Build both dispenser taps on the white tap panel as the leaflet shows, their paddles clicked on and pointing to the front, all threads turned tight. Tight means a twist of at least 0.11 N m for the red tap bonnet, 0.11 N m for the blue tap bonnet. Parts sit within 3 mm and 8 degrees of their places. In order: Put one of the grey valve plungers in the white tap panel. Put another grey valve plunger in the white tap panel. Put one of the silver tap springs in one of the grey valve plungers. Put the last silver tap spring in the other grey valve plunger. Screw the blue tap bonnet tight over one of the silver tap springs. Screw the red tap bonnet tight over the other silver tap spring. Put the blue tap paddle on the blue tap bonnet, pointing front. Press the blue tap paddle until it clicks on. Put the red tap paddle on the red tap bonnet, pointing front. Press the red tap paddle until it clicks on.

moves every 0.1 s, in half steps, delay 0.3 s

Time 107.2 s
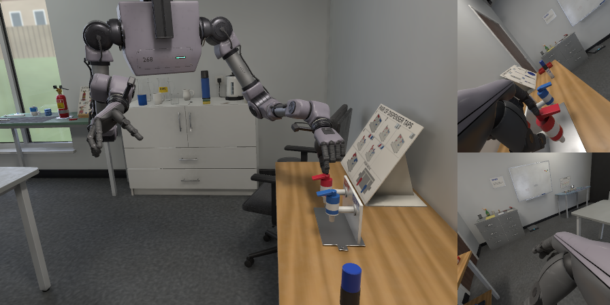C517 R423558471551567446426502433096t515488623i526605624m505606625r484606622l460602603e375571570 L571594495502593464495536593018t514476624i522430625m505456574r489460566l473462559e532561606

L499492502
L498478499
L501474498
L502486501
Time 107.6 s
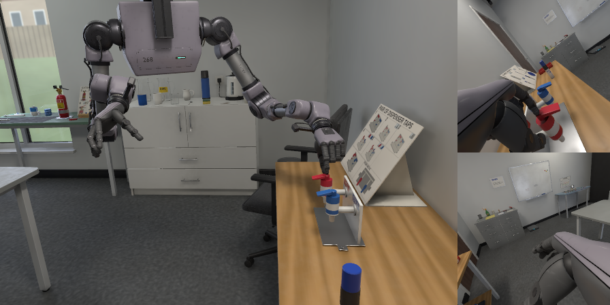C517 R423558471551567446426502433096t515488623i526605624m505606625r484606622l460602603e375571570 L571594495502593465495536593018t514476624i523429626m505456574r489460566l473462559e532561607

hold
hold
hold
L500486504t500503500i500497500
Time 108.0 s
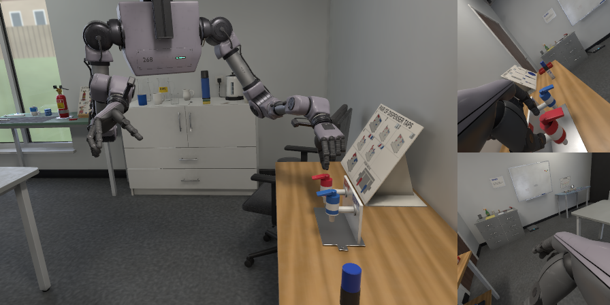C517 R423558471551567446426502433096t515488623i526605624m505606625r484606622l460602603e375571570 L571590495502594466495534594017t514476624i522431626m505456574r489460566l473462559e533560606

L498468508t501507500i501493500
L493448512t501510500i501490500
L488436514t500511500i501489500
L487444511t500509500i501492500
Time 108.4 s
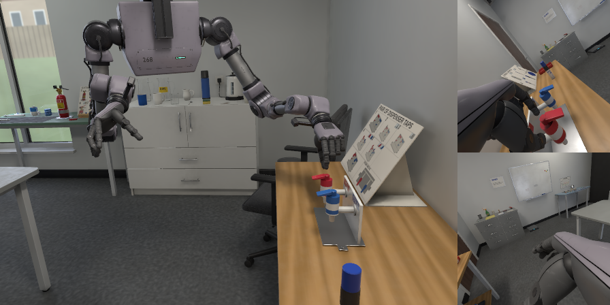C517 R423558471551567446426502433096t515488623i526605624m505606625r484606622l460602603e375571570 L571589496502594466495534594018t514477624i522431626m505456574r489460566l473462559e533560607

L492462507
L496480503
Li500499500
hold
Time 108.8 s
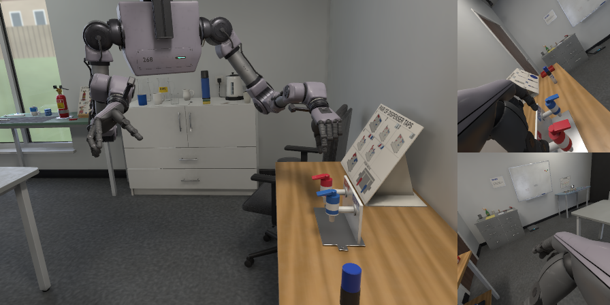C517 R423558472551567446426502433096t515488623i526605624m505606625r484606622l460602603e375571570 L569577498503594466495534594035t515488624i524419626m505456574r489460566l473462559e538557611

hold
hold
hold
hold
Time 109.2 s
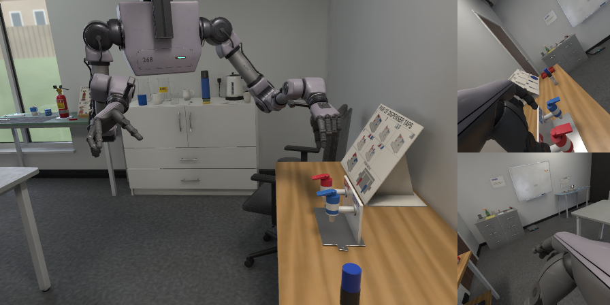C517 R423558471551567446426502433096t515488623i526605624m505606625r484606622l460602603e375571570 L568574499503594466495534594039t515491624i524417626m505456574r489460566l473462559e539556612

hold
hold
hold
hold
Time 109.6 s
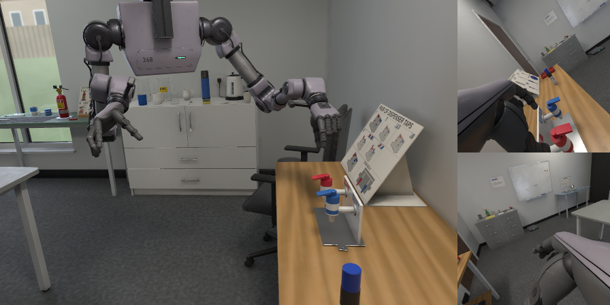C517 R423558471551567446426502433096t515488623i526605624m505606625r484606622l460602603e375571570 L568574499502594466495534594039t515491624i524417626m505456574r489460566l473462559e539556612

hold
hold
hold
hold
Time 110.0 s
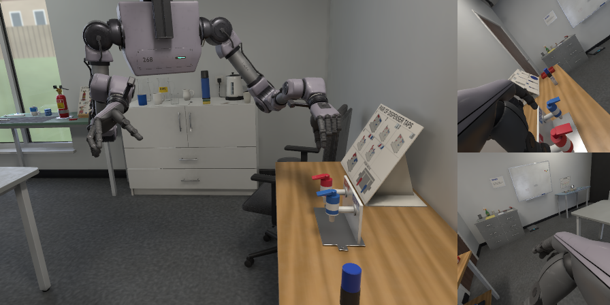C517 R423558471551567446426502433096t515488623i526605624m505606625r484606622l460602603e375571570 L568574499502594466495534594039t515491624i524417626m505456574r489460566l473462559e539556612

done
